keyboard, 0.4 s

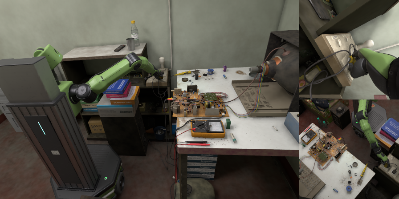R 29 713 1422, 46 87 16, -9 -13 99, 31, tips 20 66 108, 22 119 118, 1 105 125, -10 40 66. Camera 1380, -6 53 84, 99 10 0

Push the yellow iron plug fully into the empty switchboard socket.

> a3 f6 s4 x16
